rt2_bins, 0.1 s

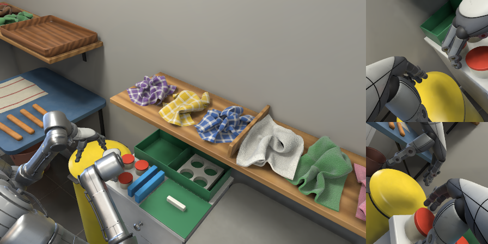R 492 -40 779, 21 13 -97, 51 83 22, 70, tips 12 8 134, 26 95 136, 6 94 136, -11 43 71. L 478 90 788, 0 0 -100, -100 0 0, 104, tips 9 10 133, 25 -112 135, 6 -113 135, -11 -113 131. Base. Camera 57 -743 1637, 62 51 -60, 68 -73 7

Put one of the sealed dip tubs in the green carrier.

0 128 128 128 128 128 128 102 128 128 128 128 128 128 128 128 128 128 128 128 128 128 128 128 128 128 0 128 128 128 128 128 128 128 128 128 128 128 128 128 128 128
